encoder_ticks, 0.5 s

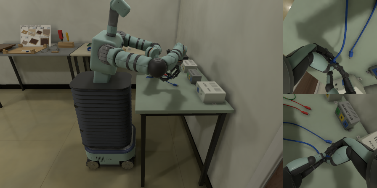R joints 85 57 -61 102 123 -98 71, 484 -111 900, -54 -1 -84, 75 43 -50, 8, tips 12 29 105, 20 48 105, 6 49 106. L joints 91 13 -67 102 89 -120 -27, 467 -107 892, 90 3 -43, 41 26 87, 10, tips 13 -27 104, 20 -51 105, 5 -49 105. Torso joints 168. Base. Camera 277 -1131 1343, 0 87 -50, 100 0 0
3016,2694,1352,3211,3451,935,2858,8,12,29,105,20,48,105,6,49,106,3078,2194,1282,3209,3061,679,1735,10,13,-27,104,20,-51,105,5,-49,105,168,0,0,2048

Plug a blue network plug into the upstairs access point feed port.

3015,2694,1352,3211,3450,935,2858,0,12,28,105,20,49,105,6,50,106,3078,2194,1282,3209,3062,679,1736,0,14,-40,99,18,-43,102,4,-42,101,168,0,0,2048
